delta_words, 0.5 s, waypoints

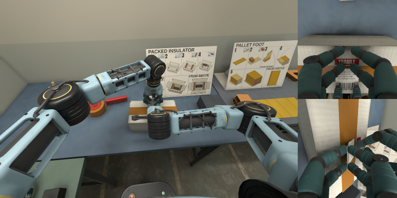R 23 471 310, -3 73 68, -3 -68 73, 0, tips 19 -6 131, 19 8 131, -19 7 131, -19 -7 131. L 21 480 382, 0 100 1, 100 0 3, 10, tips 19 14 131, 19 -13 131, -19 -12 131, -19 13 131. Base. Head -6 50. Camera 1410, 0 77 64, 100 0 0

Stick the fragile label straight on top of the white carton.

R right 0 tipaway 0 open 40t500473498i500516500m500517500r500473498 L right 1 down 4 away 1 tipaway 0t500501500i500500500m500500501r500501500 B500500500
